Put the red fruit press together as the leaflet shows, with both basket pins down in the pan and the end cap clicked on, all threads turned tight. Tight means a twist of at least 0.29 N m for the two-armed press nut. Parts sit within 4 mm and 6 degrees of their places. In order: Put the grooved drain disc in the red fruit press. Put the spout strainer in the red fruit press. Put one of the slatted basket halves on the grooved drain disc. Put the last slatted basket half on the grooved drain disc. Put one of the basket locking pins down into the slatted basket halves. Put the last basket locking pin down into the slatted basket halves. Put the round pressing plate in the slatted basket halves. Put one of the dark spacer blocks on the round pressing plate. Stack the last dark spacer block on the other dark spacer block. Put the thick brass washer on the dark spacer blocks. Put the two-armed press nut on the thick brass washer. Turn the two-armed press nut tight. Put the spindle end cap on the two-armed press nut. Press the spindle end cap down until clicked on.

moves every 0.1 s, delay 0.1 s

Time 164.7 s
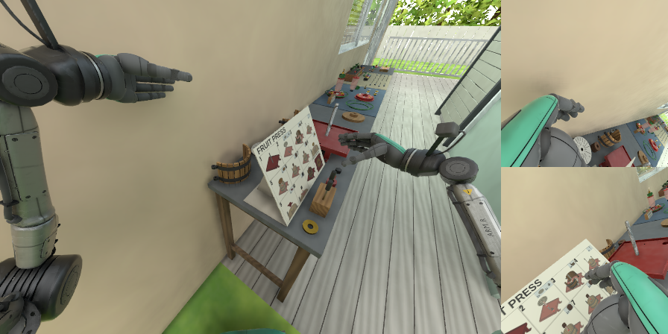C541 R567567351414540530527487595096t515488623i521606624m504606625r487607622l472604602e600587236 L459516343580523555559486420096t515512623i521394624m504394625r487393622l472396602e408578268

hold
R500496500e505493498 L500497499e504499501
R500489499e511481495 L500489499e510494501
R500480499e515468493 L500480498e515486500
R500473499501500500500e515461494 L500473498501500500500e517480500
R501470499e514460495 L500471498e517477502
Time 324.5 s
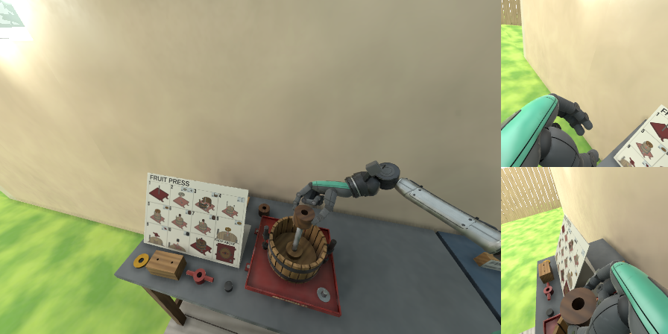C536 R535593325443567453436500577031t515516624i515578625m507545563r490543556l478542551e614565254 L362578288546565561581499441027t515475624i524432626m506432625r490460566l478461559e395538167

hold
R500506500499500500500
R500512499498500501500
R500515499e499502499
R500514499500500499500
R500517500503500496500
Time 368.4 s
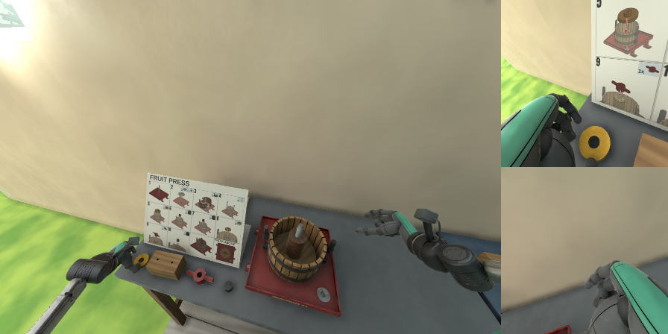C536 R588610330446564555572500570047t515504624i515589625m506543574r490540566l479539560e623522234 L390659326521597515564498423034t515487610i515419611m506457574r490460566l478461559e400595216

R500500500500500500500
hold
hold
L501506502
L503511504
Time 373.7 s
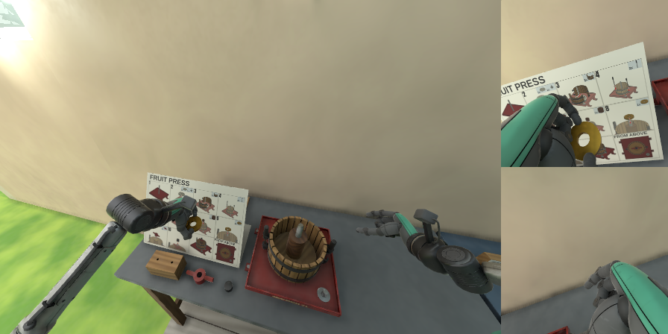C536 R589610330447564556573500569047t515504624i515589625m506543574r490540566l479539560e624522234 L457606326526597500504499400027t517482608i516425608m506455563r490458556l478459551e401594237

L554481500499516499500
L555484500500516500500
L556488499500516500500
L556491499500516499500
L557494499500516499500
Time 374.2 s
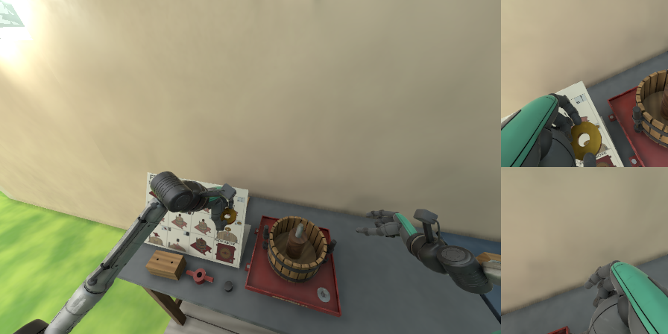C536 R588610330447564556573500569047t515504624i515589625m506543574r490540566l479539560e624522234 L484597326524597492476498403027t517482608i516425608m506455563r490458556l478459551e413594256

L557497500500517499500t499489496r500499500
L557499500500517499500
L557499499501517499500e523484528
L557499499501517499500e517476533
L555500500500516499500e522477530
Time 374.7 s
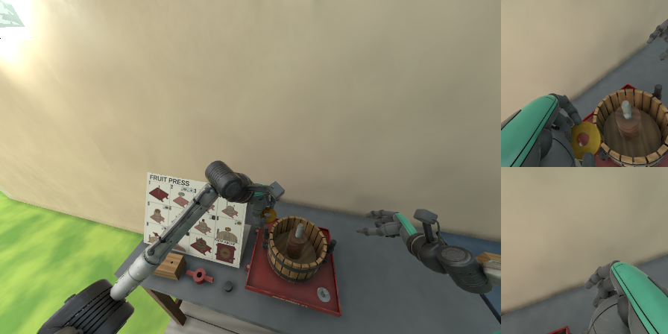C536 R588610330447564556573500569047t515504624i515589625m506543574r490540566l479539560e623522234 L513596325521597485448498414027t516481607i516424608m506455563r490457556l478459551e429591269

L551505500500514499500e530486519
L544509499500512499500
L527515499500508499500
L511518500
L500514501
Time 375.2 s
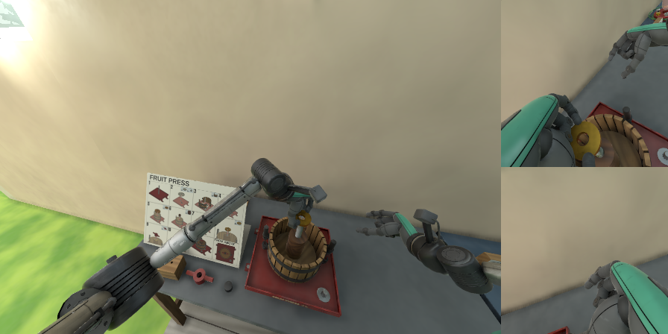C536 R588611330447564556573500569047t515504624i515589625m506543574r490540566l479539560e623522234 L536599324517597480430497429026t516481607i516424608m506455563r490457556l478459551e441584278

hold
hold
hold
hold
L500501499498500501500
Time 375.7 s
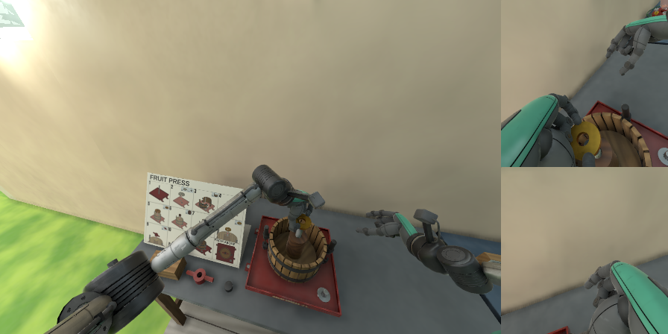C536 R589610330447564556573500569047t515504624i515589625m506543574r490540566l479539560e624522234 L536603324517596480430498429026t516481607i516424608m506455563r490457556l478459551e441585277

L499502499496500501500
L499504499495500501500
L500506499496500501500
L500510499497500501500
L500515500
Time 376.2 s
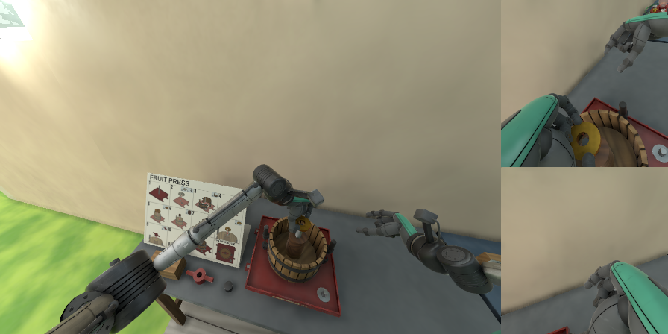C536 R588610330447564556573500569047t515504624i515589625m506543574r490540566l479539560e624522234 L536604324516595474430493429026t515481607i516424608m506455563r490457556l478459551e442585278

L500525500
L500532501
L500526501
L500519501
L501509500501500500500
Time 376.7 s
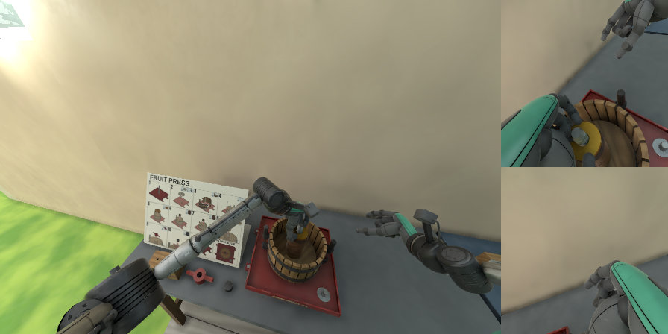C536 R588611330447564556573500569047t515504624i515589625m506543574r490540566l479539560e623522234 L536616323515595473430491429027t516482607i516424608m506455563r490457556l478459551e441587275

L501503500
hold
hold
Lt501495499i501505499
Lt500499500i500501500
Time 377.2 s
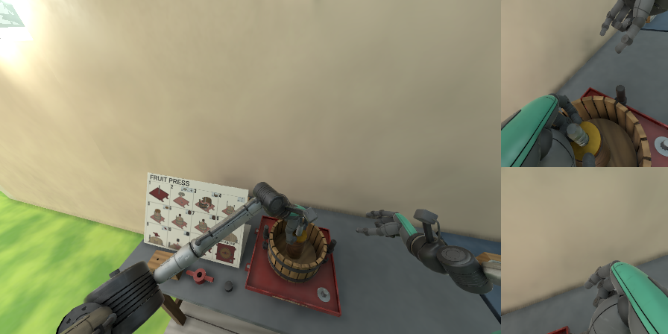C536 R589610330447564556573500569047t515504624i515589625m506543574r490540566l479539560e624522234 L536618324515595474430492429027t515482607i516424608m506455563r490457556l478459551e442588274

Lt500501500i500499500
L500500500t499501500i500498500
Lt499502501i499497500
Lt499503502i499497501
Lt499507507i499494507m500501504r500501502l500501501
Lt500504505m500500506r500503504l501502505
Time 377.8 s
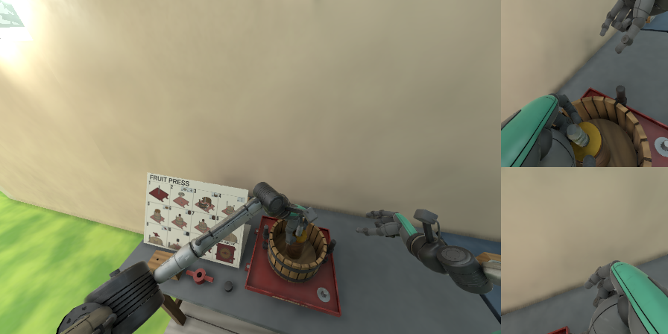C536 R588610330447564556573500569047t515504624i515589625m506543574r490540566l479539560e623522234 L536618324516595474430492429031t515485609i516421609m506455563r490457556l478459551e441588274

Lt501503503m500500506r500502506
Lm500502505r500501503l500501503
Lm500501506r500500502l500500502
Lm500500506r500500502l500500502
Lm500499505
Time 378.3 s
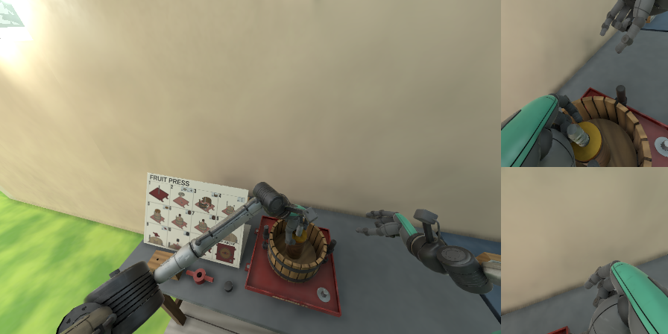C536 R588610330447564556573500569047t515504624i515589625m506543574r490540566l479539560e624522234 L536618324516595474430492429037t515489614i515416615m506458572r490460562l478461556e441588274

Lm500499504r500500502l500500502
Lm500499502r500500502
L500499501r500500502
L496494504l501500501
L491487508m500500498
